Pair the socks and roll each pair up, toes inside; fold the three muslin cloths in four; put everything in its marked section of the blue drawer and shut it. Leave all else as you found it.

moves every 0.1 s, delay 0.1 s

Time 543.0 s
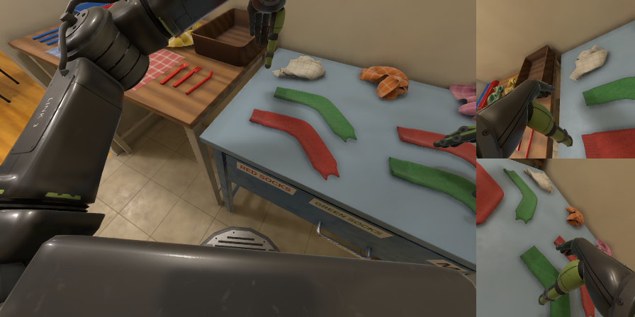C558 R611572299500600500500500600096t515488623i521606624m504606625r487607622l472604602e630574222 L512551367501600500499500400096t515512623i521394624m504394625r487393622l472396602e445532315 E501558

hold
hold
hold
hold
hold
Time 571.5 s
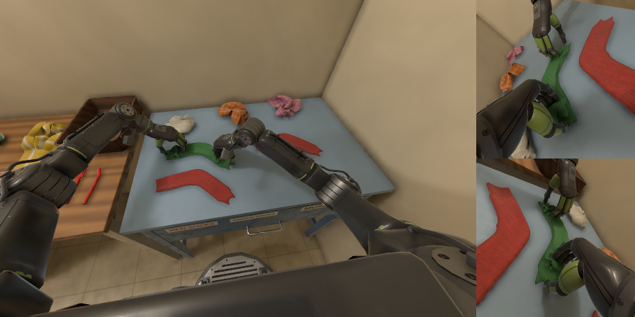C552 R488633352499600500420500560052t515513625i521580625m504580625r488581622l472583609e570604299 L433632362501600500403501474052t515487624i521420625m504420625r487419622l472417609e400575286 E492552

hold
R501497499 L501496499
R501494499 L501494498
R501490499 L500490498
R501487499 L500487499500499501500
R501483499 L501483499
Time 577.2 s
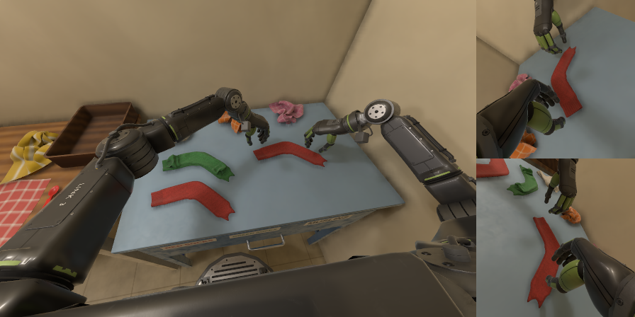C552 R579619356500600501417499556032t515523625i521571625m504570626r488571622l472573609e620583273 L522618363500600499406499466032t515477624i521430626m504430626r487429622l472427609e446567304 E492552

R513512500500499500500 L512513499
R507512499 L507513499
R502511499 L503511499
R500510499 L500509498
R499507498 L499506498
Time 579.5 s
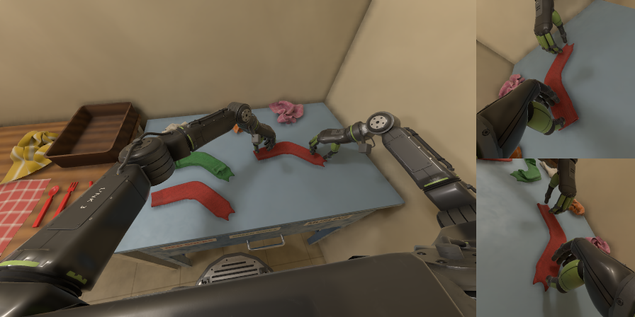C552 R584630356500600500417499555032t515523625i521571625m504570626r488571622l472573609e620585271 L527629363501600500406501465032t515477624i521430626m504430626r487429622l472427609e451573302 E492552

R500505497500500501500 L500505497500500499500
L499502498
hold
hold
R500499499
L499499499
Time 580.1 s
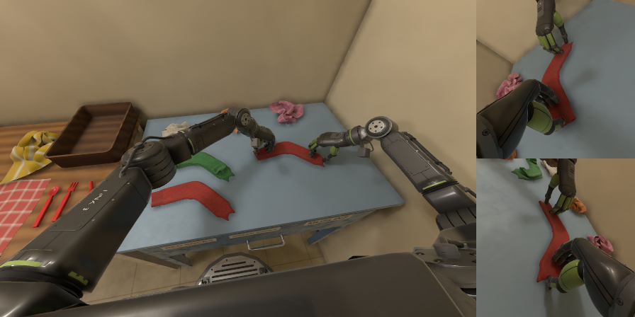C552 R585633355499600500417499555032t515523625i521571625m504570626r488571622l472573609e620586270 L527632362502600500406502465032t515477624i521430626m504430626r487429622l472427609e451575302 E492552

R499500499 L499500499
R499501499 L499501498
R499501499 L499501498
R499501499 L499501499
R499502498 L500501499
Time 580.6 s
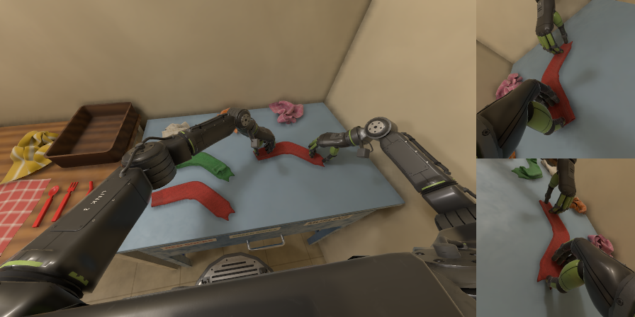C552 R585634355499600500417499555032t515523625i521571625m504570626r488571622l472573609e619587270 L527633362502600500406502465032t515477624i521430626m504430626r487429622l472427609e451575302 E492552

R499502498 L500502498
R499501499 L499502498
R499502499
hold
R500502499m500501500 Lt501500500i501500499
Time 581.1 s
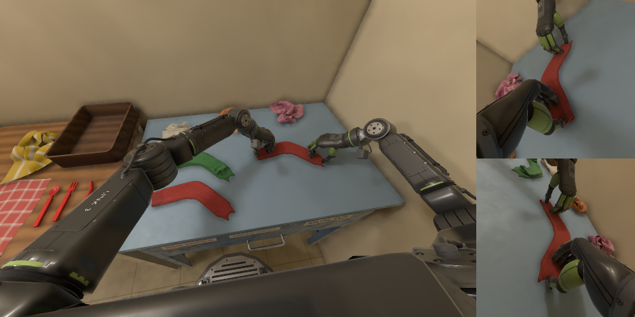C552 R585634355499600501417499555032t515523624i521571625m504570625r488571622l472573609e619587271 L527633363502600501406502465032t515477624i521430625m504430625r487429622l472427609e452576302 E492552

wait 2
Lm500499499
Rt499500500
R499502499t499505500i500496500m500495500r500495500l501495500 Lt501495501i500503501m500505500r500506500l500505500
Rt500505500 L500502499m500504501
R498502500t500505500m500495500r500495500l500495500 L501502499t500495500i499504500r500506500l500505500
R497502500t500505500i500496500m500495500r500495500l500495500 L502502499t500493499i499506500m500505500r500506500l500505500
R497502500t500505500i500496500m500495500r500495500l500495500 Lt500493499i500506500m500506500r500506500l500505500
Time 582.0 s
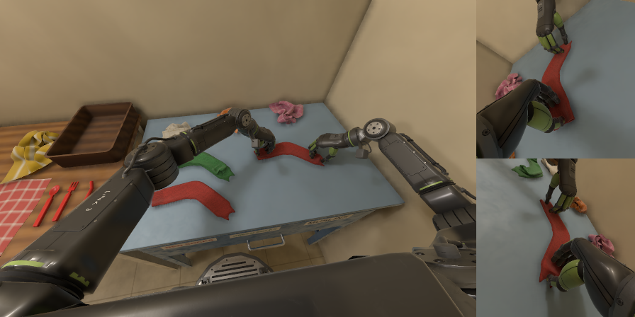C552 R585634356499600500417499555024t515527625i521567625m504565625r488565622l472568609e619587271 L528633363502600500406502465025t514474625i521433625m504433625r487435622l472432609e454576302 E492552

R497501500t500505500i500496500m500495500r500495500l500495500 L501502500i500505500m500505500r500506500l500505500
R497501500t500505500i500496500m500495500r500495500l500495500 L501502500t501496500i500506500m500505500r500506499l500505500
R497501500t500506500i500496500m500495500r500495500l500495500 Lt500496500i500506500m500505500r500506500l500505500
R497501501t500506500i500496500m500495500r500494500l500495500 L500502499t500496500i500506500m500505500r500506500l501505500
R497501501t500506499i500496500m500495500r500494500l500495500 L501502500t500495500i500507500m500505500r500505500l501505500
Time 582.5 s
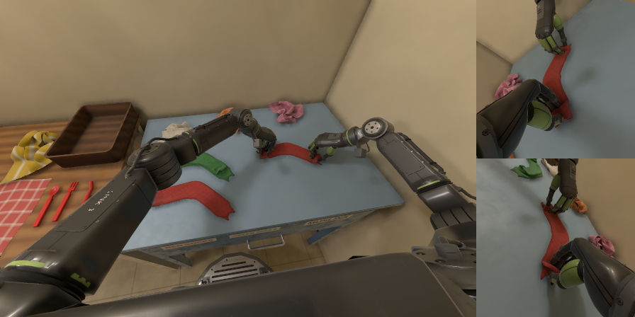C552 R584634356499600500417499555012t515533625i521561625m504559625r487558622l472560609e618588272 L529633363502600500406502465011t515467624i521441626m504441625r487444622l472440609e455576302 E492552

R497502500t500506499i500496500m500495500r500494500l500495500 L501502500t500495500i500507500m500505500r500506500l500505500
R497501500t500506500i500496501m500495500r500494500l500495500 L500502499t500495500i500507499m500505500r500506500l500505500
R498501500i500496500m500495500r500494500l500495500 L500502499t500495500i500507498m500505500l500505500
R499502499t500505500i500495500m500495500l501495500 Lt500494499m500506499l500505500
Ri500494500m500494500 Lt500495499i500503499m500501499
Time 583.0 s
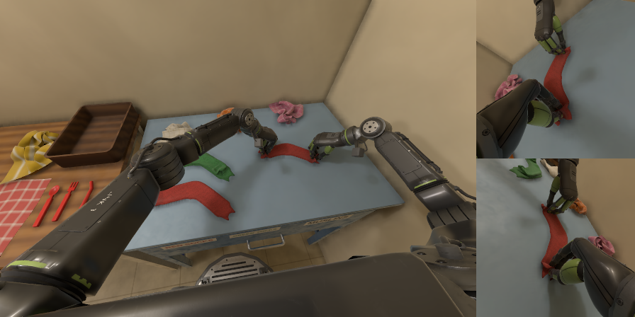C552 R582634357499600501417498555000t515538625i521554626m504552626r487548622l472552609e618588273 L530633364502600501406502465000t515463625i521449626m504449626r487453622l472448609e457575302 E492552

Rt500503499i500494499m500499499 L499502499t502479492i498512495m500505497
Rt500506498i500496499m500498499l500499500 Lt505464483i497520491m501509495
Rt502523492i499490496m500494497 Lt507454473i497527486m501512493
Rt505539482i498482492m501489495 Lt507455473
Rt507549471i497476486m501486492 Lm500512493
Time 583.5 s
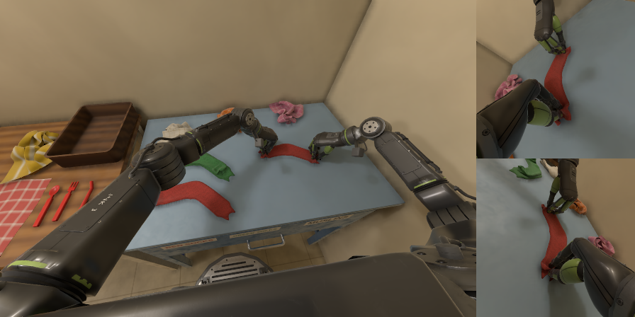C552 R582634357498600501417498555000t515537626i521551626m504551626r487547622l473549609e618588273 L530633364502600500406502465000t515461625i521450626m505450625r487453622l472451609e457575302 E492552

Ri497475487
R499502499t507547472
hold
Lt507456473m502511494
R498500498 L498499498
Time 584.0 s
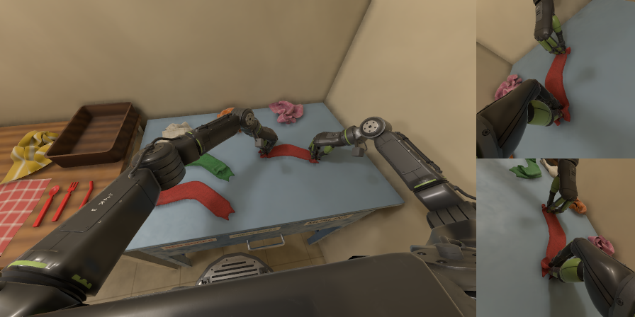C552 R583634357499600501417498555000t516540625i522553626m506551626r487547622l472549609e618588273 L530633364502600500406502465000t514461625i521450626m503451624r487454622l472451609e457575302 E492552

R498498497 L498497498m502512494
R498493496 L497493497
R497488495 L496487496
R496483495500500499500 L496482495
R496479494 L496479494500500501500t508457474
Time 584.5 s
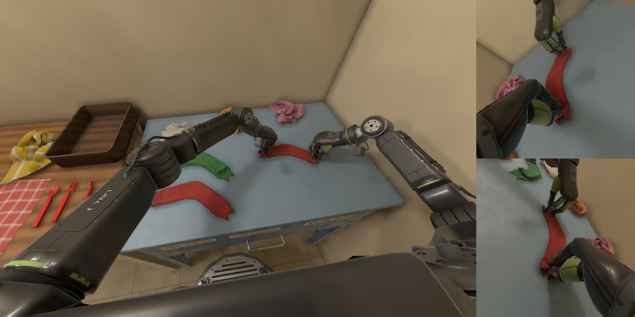C552 R581631355499600500417499555000t516541625i522553626m506551626r487547622l472549609e619586271 L529630363502600500406502465000t513459624i521450626m502451625r487454622l472451609e452573302 E492552

R495476493 L494478493
R492476492500501500500 L492476492
R487478490 L487478490e479485504
R483481488 L483481488
R479484486500500499500 L478485486
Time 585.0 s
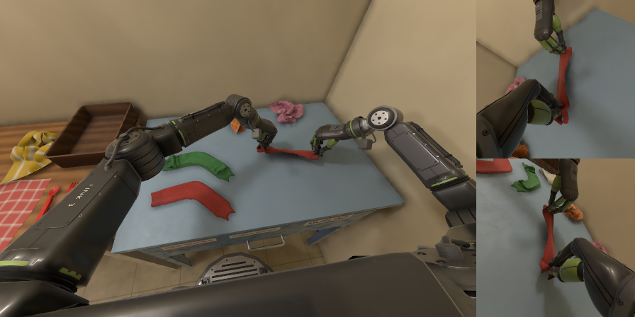C552 R578621352499600500417499556000t516541625i522553626m506551626r487547622l472549609e622582270 L525619359501600501406501465000t513456623i522449626m502450626r487454622l472451609e444568304 E492552

R475487484 L474488484499501501500
R470491481499501500500 L470491483
R467494480 L466493481500501500500
R464494480500501500500 L464495480e461498490
R463494479 L464496480500501500500e462496488
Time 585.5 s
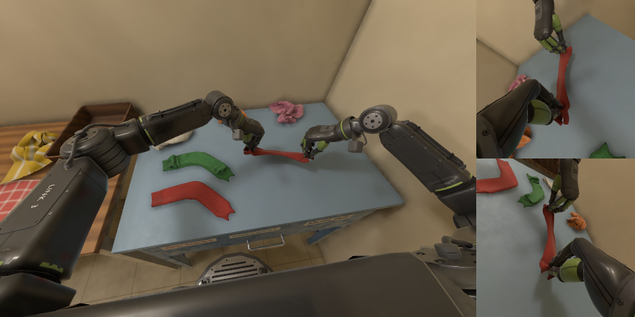C552 R562615343500600499418501557000t516541625i522553626m506551626r487547622l472549609e622581270 L509614350500600501406500466000t513456623i522450626m502450626r487454622l472451609e421566300 E492552

R464495479 L464496480
R464496479500501501500 L464496480499501500500
R464496480 L464496481
R464497480500501500500 L463497482499501500500
R463498481 L463499482
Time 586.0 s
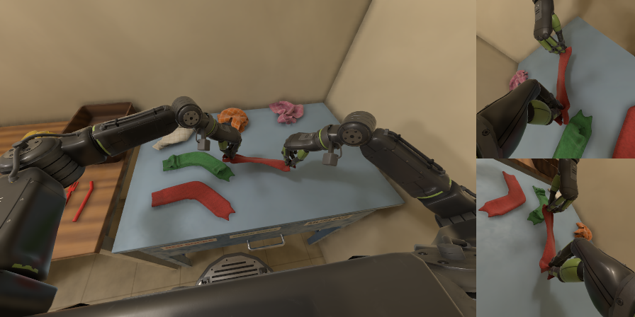C552 R544613333500600500418500558000t516541625i522553626m506551626r487547622l472549609e619586273 L492612341500600501405500467000t513456623i522450626m502450626r487454622l472451609e405565293 E492552

R462499482 L463500482
R462501483 L462501483500501500500e471496476
R463502483 L462502484
R462502483 L462503485
R462503484 L463504485
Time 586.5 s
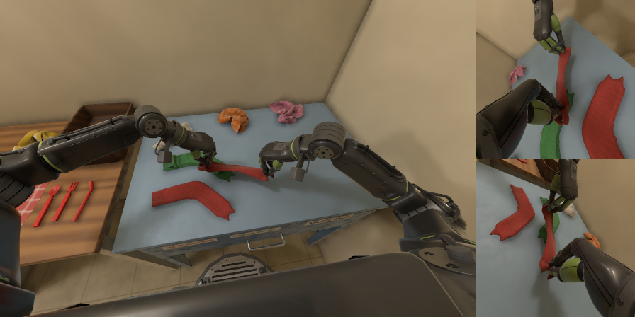C552 R522614323500600500419500558000t516541625i522553626m506551626r487547622l472549609e604598284 L470613331500600501405501469000t513456623i522450626m502450626r487454622l472451609e386564277 E492552

R462504485 L462504485
R463503485 L462504485
R463503485 L463504485
R464504485 L464504486
R467504486 L467503487
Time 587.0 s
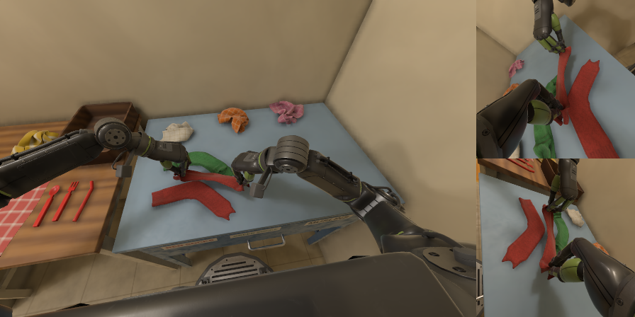C552 R502617315500600500419500558000t516541625i522553626m506551626r487547622l472549609e585606292 L450616323500600501405501469000t513456623i522450626m502450626r487454622l472451609e376564260 E492552

R471503488 L471503488
R477502490 L477502490
R483501492 L482501492
R489501494 L488500495e497496492
R493500496 L493500497499500500500e498496496
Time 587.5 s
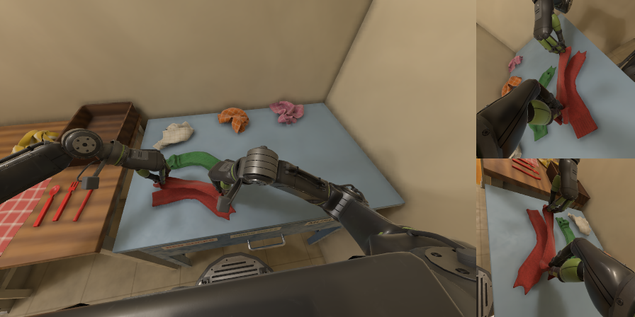C552 R489618310501600500419501558000t516541625i522553626m506551626r487547622l472549609e574609294 L437617318500600501405501469000t513456623i522450626m502450626r487454622l472451609e372563251 E492552

hold
R500499499
L501499499
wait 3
R502499499 L502499500
R503500500 L503499500
